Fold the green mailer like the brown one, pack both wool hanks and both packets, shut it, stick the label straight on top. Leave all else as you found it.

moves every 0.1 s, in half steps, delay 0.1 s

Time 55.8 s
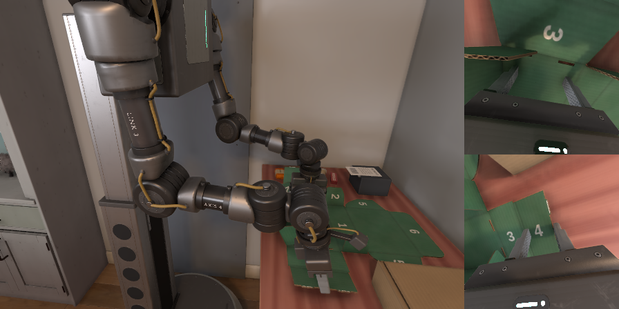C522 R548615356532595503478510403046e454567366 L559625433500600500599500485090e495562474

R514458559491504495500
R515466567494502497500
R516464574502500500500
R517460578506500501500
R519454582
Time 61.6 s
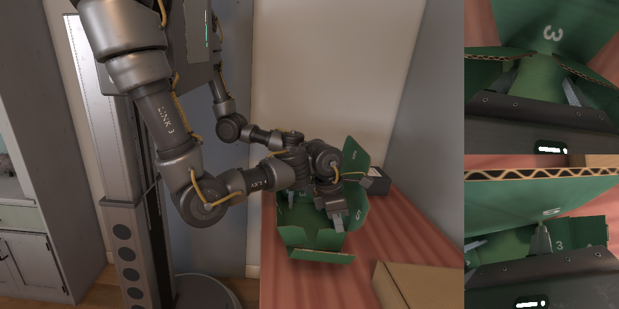C522 R565608383534594495486500401000e476564354 L559625433500600500599500485090e495562474

hold
hold
hold
hold
L501500504500498500460
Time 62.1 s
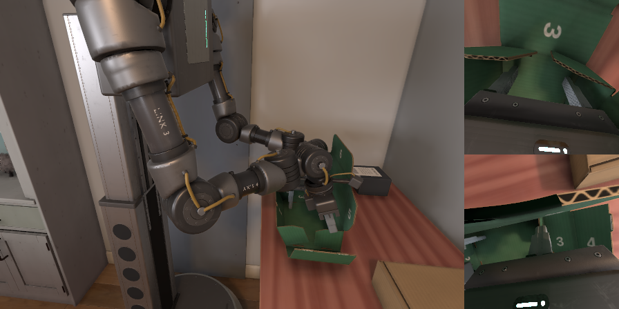C522 R563608384537593495486500401000e475564353 L559625433500600500599500485090e495562474

R496514501 L501470504500498498460
L495432509498500488460
L489402512497500478470
L481394521496500472500
L478400529496500472500
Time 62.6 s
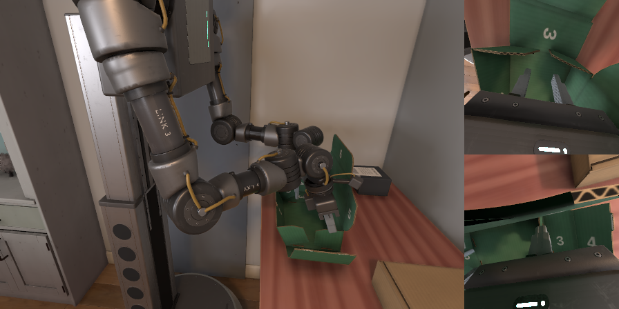C522 R562608384536593495486500401000e474564353 L557610435511599498598489485042e487565476

L478428543497500480500
L481458551
L486490542500498502500
L493508525501500508500
L499526508502500514500
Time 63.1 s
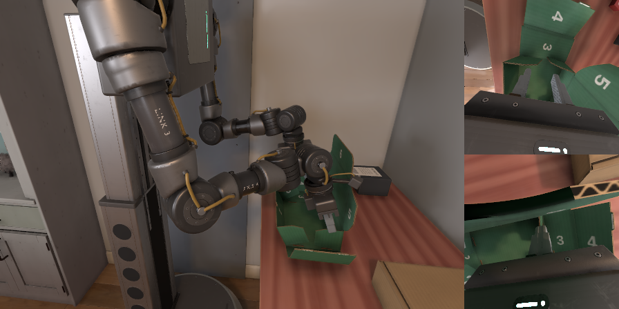C522 R562608384535593495486500401000e474564353 L553600444518598497597482485042e478567479

L504536501504500516500
L512532496504500514500
L522522495503500510500
L531518492501500510500
L535522491501500510500
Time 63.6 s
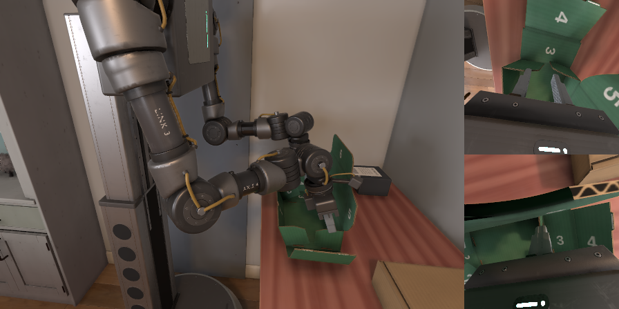C522 R562608384535593495486500401000e474564353 L556606444508600499598492485041e484565476

L533524489501500510500
L525524491501500510500
L515524492501498508500
L505522495501498506500
L501520496
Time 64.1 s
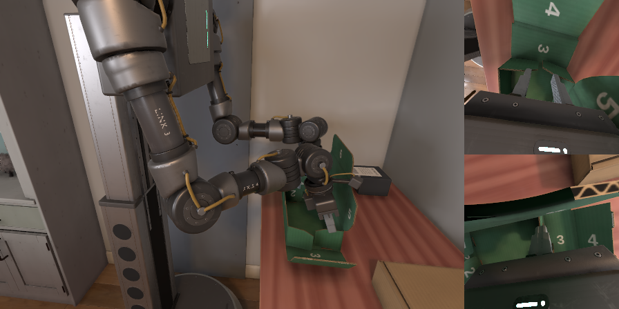C522 R562608384535593495486500401000e474564353 L561609442501600500599499485041e492563473

hold
hold
R506504499
hold
R506504497500500500500
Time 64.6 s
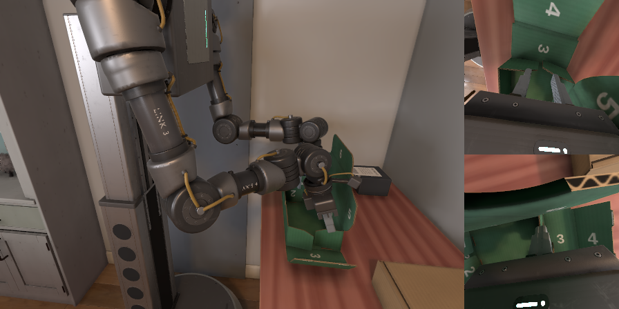C522 R562608385535593495486500401000e474564353 L561609442501600501599499485041e492563473

hold
hold
hold
hold
R504502499
hold
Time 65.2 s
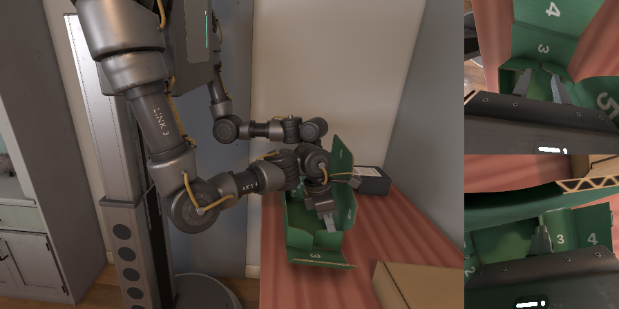C522 R562608384536593495486500401000e474564353 L561609442501600501599499486041e492563473

hold
hold
R504504499500500500516 L500522498
R504498497 L500526498
R499472496 L500530498
R494442489502502500500 L500534498
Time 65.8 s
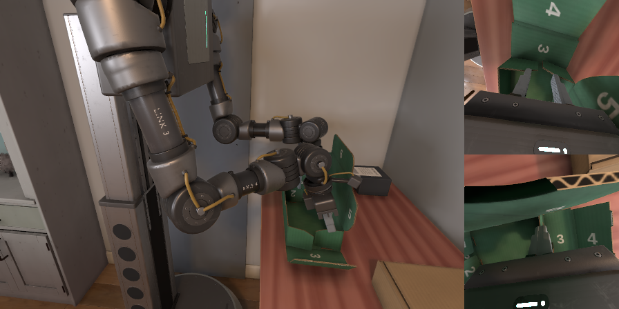C522 R562607384536593495486500401016e474564352 L561609442502600501599499486041e492563473

R483418464506502497500
R473416433511502492500
R472442395
R474474368505500495500
R479498349502500498500
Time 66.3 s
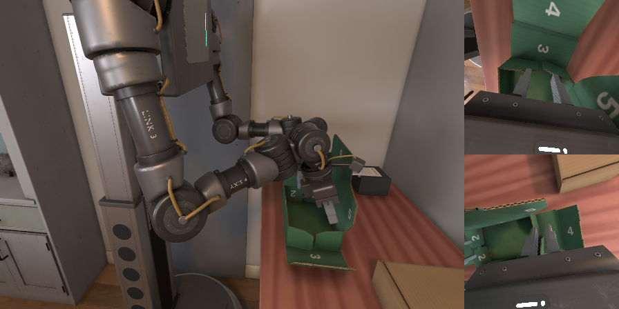C522 R556591370540592500485506401016e463566351 L561609442502600501599498486040e492563474

R480508353500502498500
R486508399
R497508452
R504506487
hold
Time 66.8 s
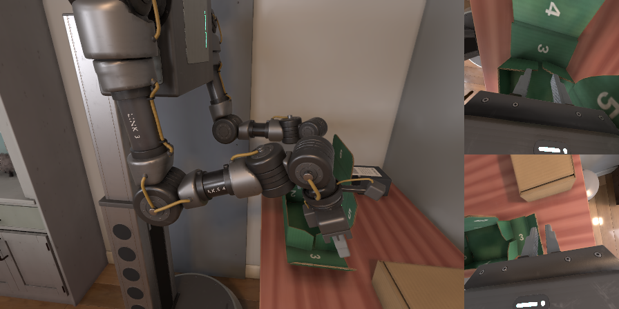C522 R551591348541591501485507401016e459567363 L561609442502600501599498486040e492563474

hold
R502548471493500505540
R501592449489498510500
R500624454490498515500
R504620483496500515500
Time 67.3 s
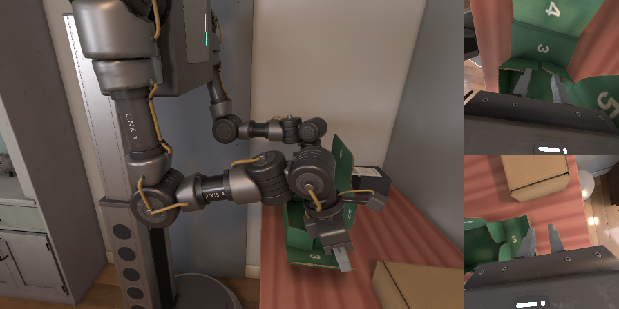C522 R551601342538592496485502401040e458567363 L561609442502600501599498486040e492563474

R507608505498500514500
R508588513500500512500
R508554513501500508500
R508522511
R509494519500500502500
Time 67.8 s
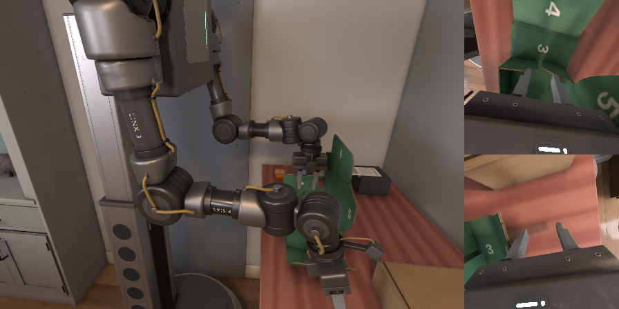C522 R551621342529595495485500401056e461567364 L561609442502600501599498486040e492563474

R510480527501500504500
R511478533
R513482533501500504500
R519494536
R526500539
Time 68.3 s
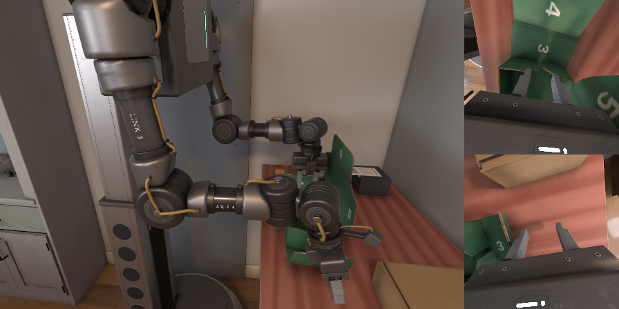C522 R553616350528596496485500401056e462567360 L561609442502600501599498486041e492563473

R529494547496500499500
R529478553494500497500
R524466555493500493500
R522462560496500486500
R521460566503500477500
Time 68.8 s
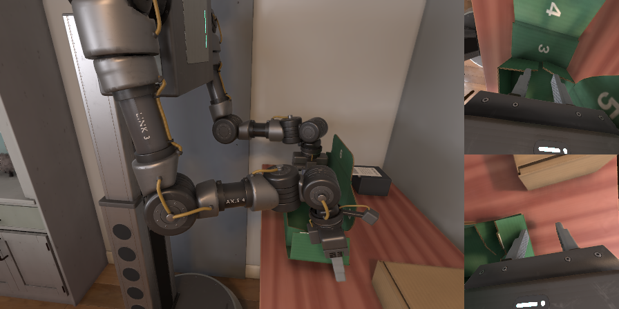C522 R556611360531595491485496401055e466566351 L561609442501600502599500486043e492563473

R520460570506500471500 L504534497
R519460562506500467500e481502495
R517466552504500467500e491500481
R517478548502500473500e500498486
R516494546501500480500
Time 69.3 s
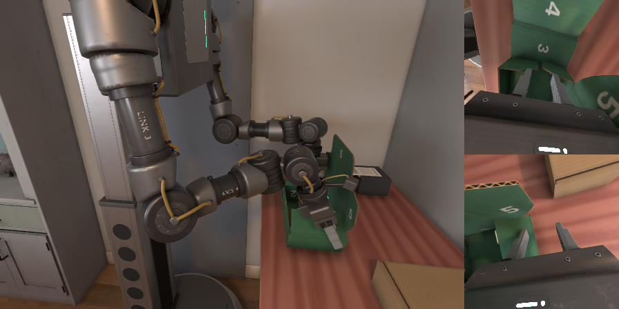C522 R559602374552585494485502401055e464566347 L561609442502600501599498486040e492563473

R518514540504500487500
R515528532507500493500
R511536525508500497500
R509538523506500501500
R510532527
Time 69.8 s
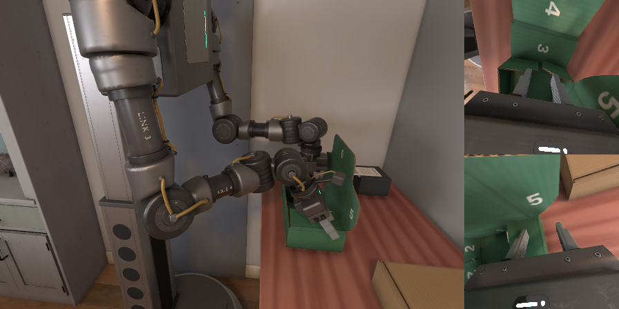C522 R561606382560580497485508401056e461567354 L561609442503600501599498486040e492563474

R511528533503498504500
R510524529499498504500
R509528519495500505500
R506536501489500508500
R504542487486500512500
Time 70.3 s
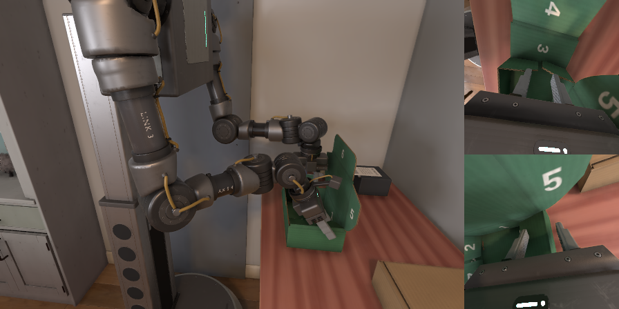C522 R562610388558581496485506401056e463567358 L561609442503600501599498486040e492563474

R506532485
R505518491
R506508497
hold
hold
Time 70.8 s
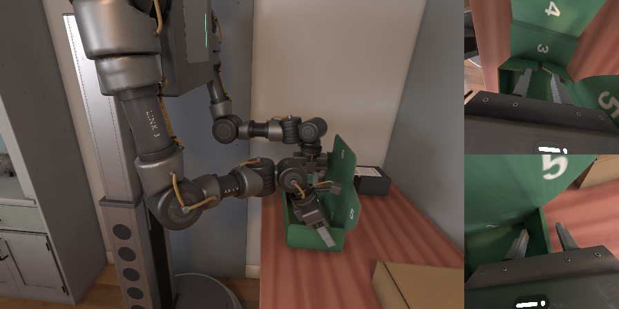C522 R562615386554584492485500401056e466566358 L561609442503600501599497486040e492563474

R505512495492498503463
R505518491486498504500
R507522489480498505500
R506522487480498503500
R505526481476500503500
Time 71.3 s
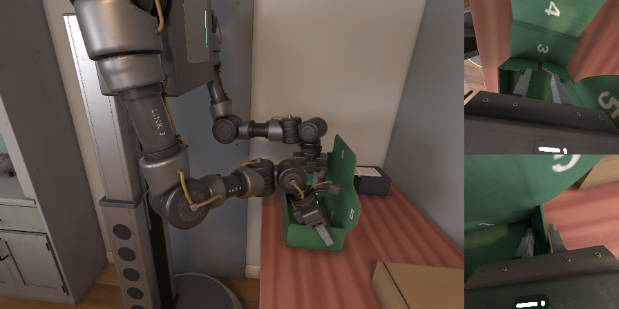C522 R562617385553583485487491401025e470565357 L561609442503600501599497486040e492563473

R507534479474502504500
R507546481
R508556483486502504492
R508568485492502503500
R507574489
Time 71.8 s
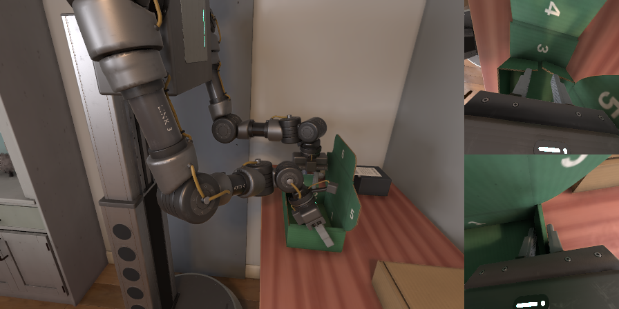C522 R562619383554581477486481403021e474564358 L561609442504600501599497486040e492563474

R505568493
R505556495 L500534500
R512508498500500502500 L512508498500500502500 B500500500
R512506498500500500508
hold
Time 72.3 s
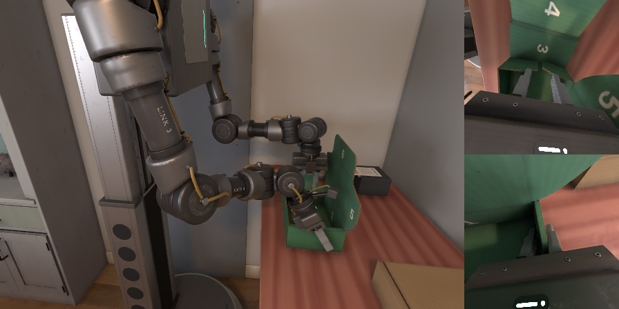C522 R562621383552582478487483402020e473565358 L563609441504600501599496486041e492564474

R506504499
hold
L498508502
R502504500497500496504
R500504498496500499500 L498510502
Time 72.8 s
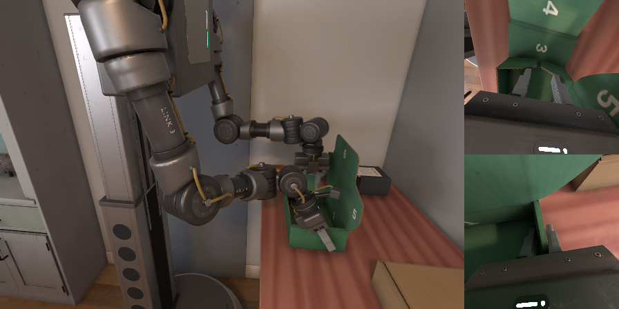C522 R563621383552582478487482403020e473565358 L563609441504600501599496486042e492563474

R499502496492500499500 L498512502
R499502496 L498514502
L498518500
R499510496492500499500
R499516496
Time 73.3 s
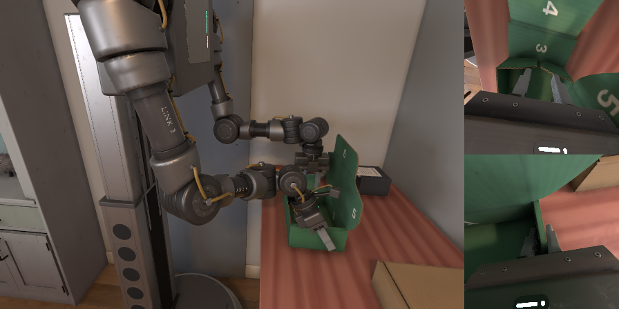C522 R563621383552582477487481403018e474565358 L563609441504600501599496486042e492563474

R499520496
R501524496
R501530496
R501536496
R499538496
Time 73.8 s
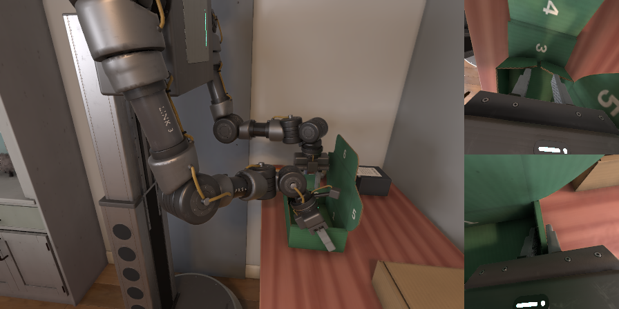C522 R563621383552582478487481403018e473564359 L563609441505600501599495486042e493563475

hold
hold
R506504499500500502500
hold
hold
R504506499496500501500
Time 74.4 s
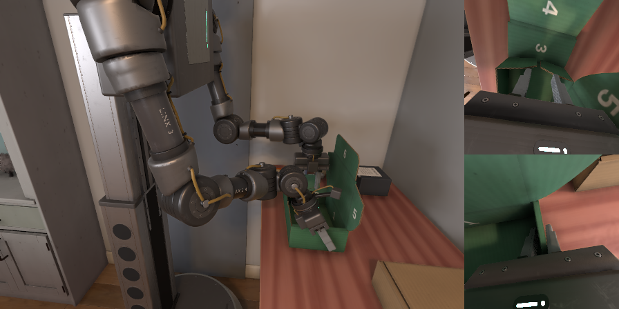C522 R563621383552583479488484402017e473565358 L563609441505600501599495486042e492564474

hold
R502502502500500500500
hold
hold
R502502500496500501508
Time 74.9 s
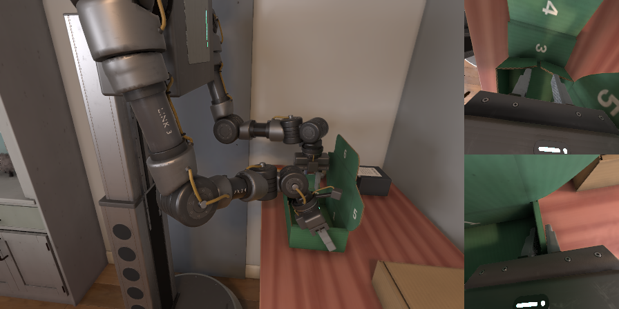C522 R563621383552583481488485402016e472565358 L563609441505600501599495486042e492563474

R502502500496500501510
R502502500496500501504
R504504499
hold
hold
hold
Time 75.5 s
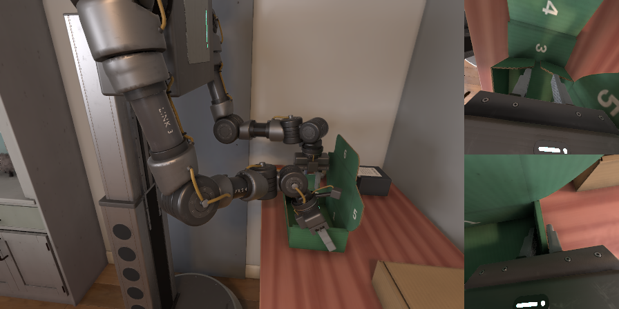C522 R563621383552583479488483402021e473565358 L563609441505600501599495486042e492563474

hold
R501522496496502501500
R497536494492502499500
R497538494492502501500
R497534496494500501500
hold
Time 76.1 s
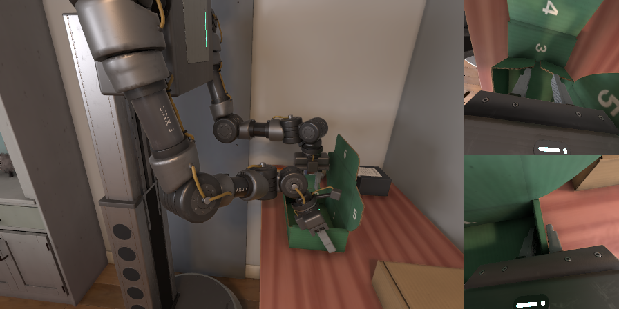C522 R563622383550583477487481403021e474564360 L563609441505600501599495486042e493563474

R500530498495500497497
R500530498495500495509
hold
hold
hold
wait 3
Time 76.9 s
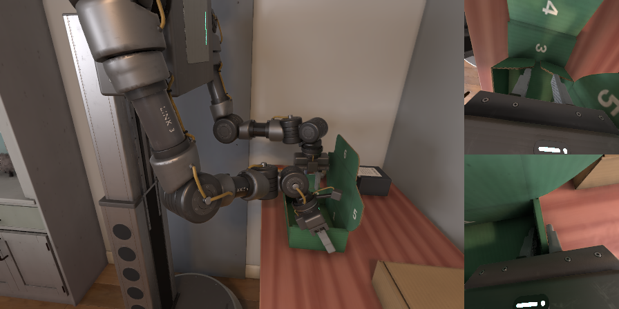C522 R563622383550584477488481403021e474564360 L563609441505600501599495486042e493563474

hold
hold
R504528497494500489500
R506528497494500485500
R506528497496500484500
R504530497496502484500
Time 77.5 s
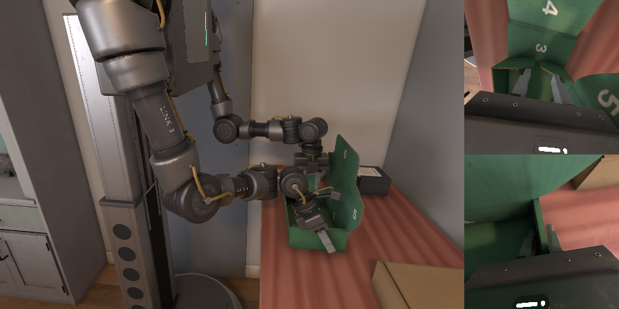C522 R563622383552582477488481403021e474565359 L563609441505600501599495486042e493563474

R504532497
hold
R502534498
hold
hold
L498500502499498510500
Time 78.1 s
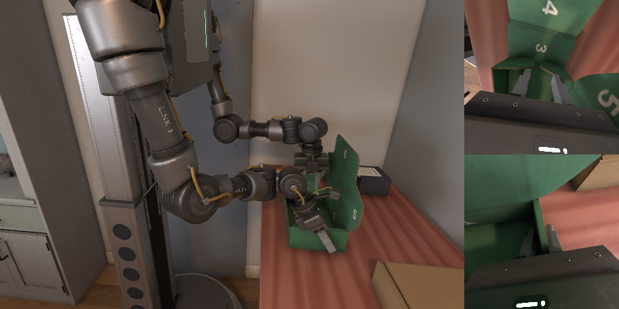C522 R563622383553582477487481403021e473565359 L563609441505600501599495486042e493563475

L498486502498498512500
L499484504498498512500
L502488502
L499498506
L497504508
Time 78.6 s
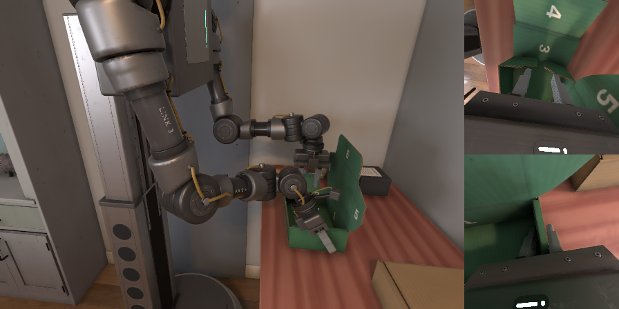C522 R563622383553582477487481403021e473565359 L562607442500600499599500487042e492563471

R502526498495500493500 L497510508
R500518498495500497500 L501514504
R500508498496500499500 L504520501
R500500498496500501500 L502520498
L500516500
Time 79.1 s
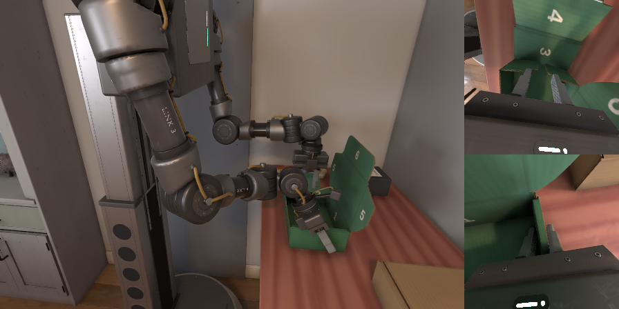C522 R563622383550583476487480403022e474565359 L561609443499600500599500487041e491563472

R502498502 L498516500
hold
hold
hold
L496520499500500502488
L495524495
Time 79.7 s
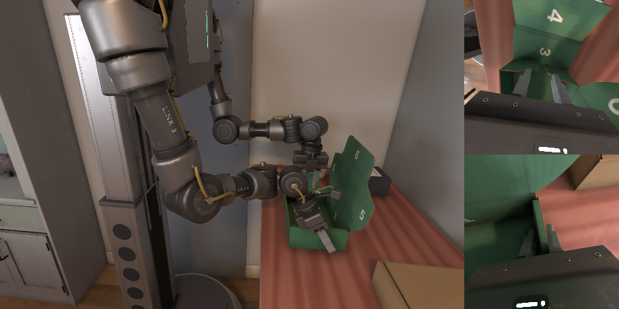C522 R563622383551583476487480403021e474564360 L561609443500600500599500487030e491563472

L493526493
R502502500 L495524491
L493524493
hold
hold
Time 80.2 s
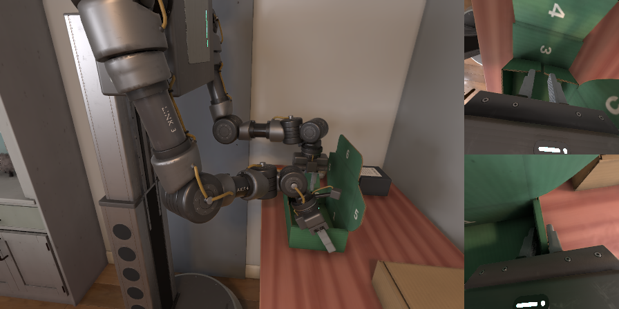C522 R563622383551583476487480403021e474564360 L561610442500600500599500487027e491563472

hold
R504508499499500492500
R504514497500498488500
R502520498
R500526498499498492500
R499532496
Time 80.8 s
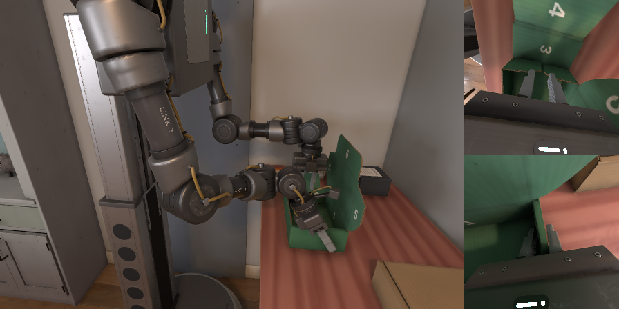C522 R563621383554581477487481403021e473565359 L561610442501600500599499487027e492563472

R499536496
hold
hold
hold
hold
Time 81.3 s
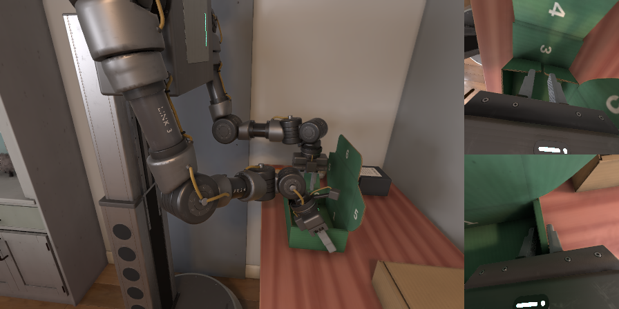C522 R563622383554581478487482402021e473565359 L561610441501600500599499487027e492563472

hold
hold
hold
hold
R499530496 L496500501497498496503
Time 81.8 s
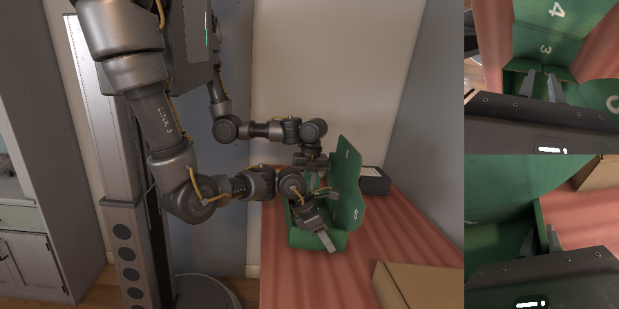C522 R563622383554581478487482402021e472565359 L561610441501600500599499487027e492563472

R499528496 L498478502496494486500
L502454514488472471500
L510436527479446463500
L514432541470426458500
L519438550466416460500
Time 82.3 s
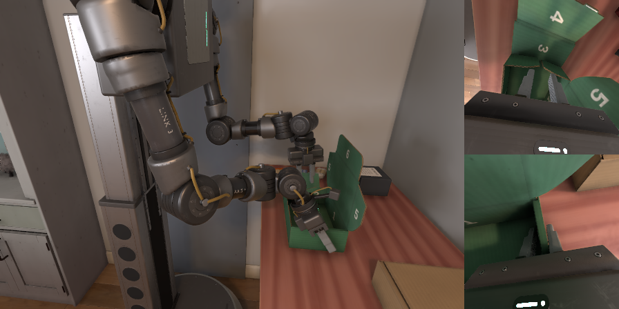C522 R563622383554581478487482402021e473565359 L561601445520598493598480510030e481567480

L525452565466408470500
L529466581463404483500
L533482594461402497500
L534494600460404505500
L534498602461406511500
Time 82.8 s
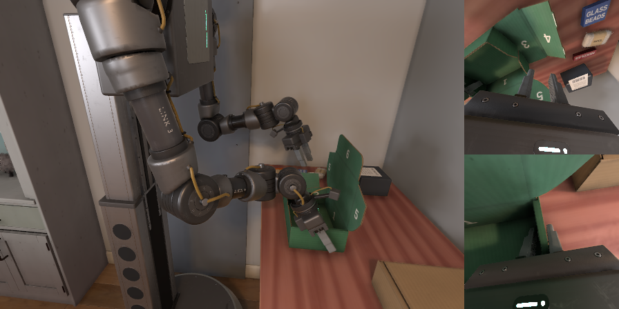C522 R563622383554581478487482402021e472565359 L566591463543590492559480578030e474567490

L532502599463410511500
L522502570475438508500
hold
hold
L506502499502500502500
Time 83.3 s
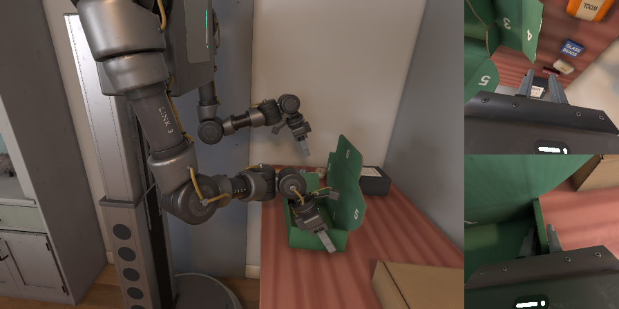C522 R563622383554581478487482402021e472565359 L570591479542591493513501599030e475567484

L506504499
hold
hold
L476538528501500504526
L451570553501500508500
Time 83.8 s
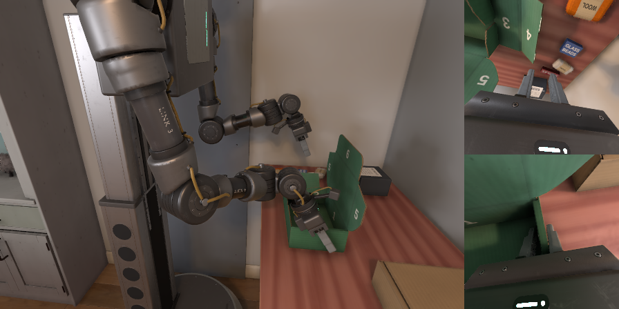C522 R563622383554581478487482402021e472565359 L571591479541591494513501599030e474567484

L443590554501500510500
L459588536503500510500
L479600511504500514500
L493610495504500516500
L500586486502500512500
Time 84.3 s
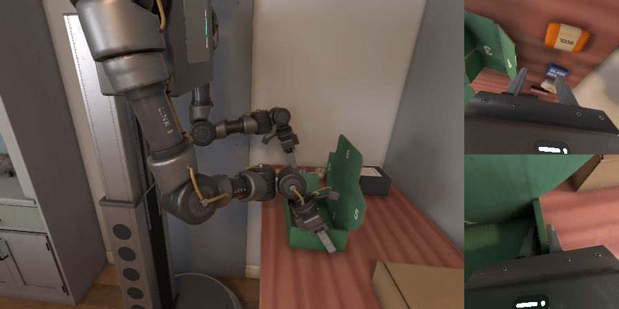C522 R563622383554581478487482402021e472565359 L560615487532595496513500599056e467567479

L502548486501500508500
L502510484
L501492480
L500484470500500502500
L503480463501500504500
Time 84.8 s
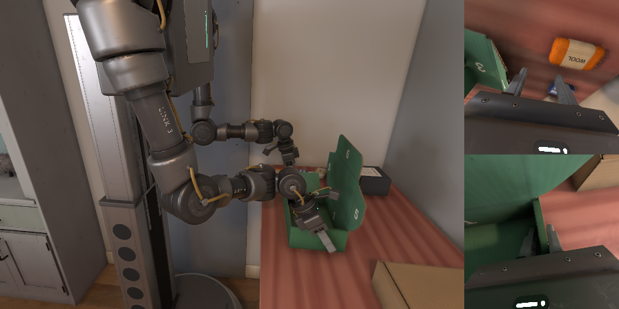C522 R563622383554581478487482402021e472565359 L560619484529596496513500599056e467567482

L515486462
L527496464
L543500460
L550498453502500500500
L553486446504500497500
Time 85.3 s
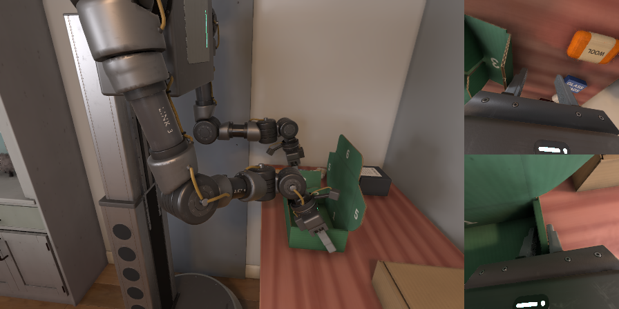C522 R563622383554581478487482402021e472565359 L565616475527596496513500599056e475567485

L547476445505500495500
L534466441503500492500
L522462438498500486500
L509462430491500479500
R500526498 L502464427486500472500
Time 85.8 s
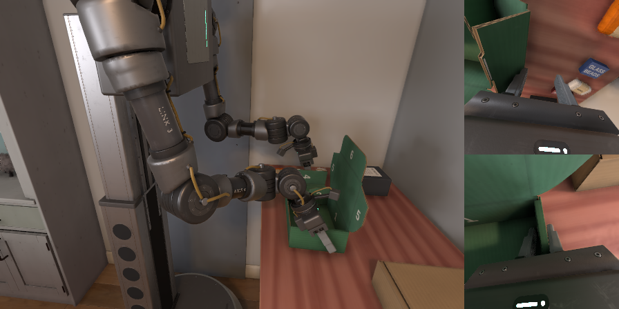C522 R563622383554581477486482403023e472565359 L572608461535593497513498599055e482566491

L501466433485500468500
L502468443490500469500
L503478451492500475500
L502492453493500481500
L502514457492498487500
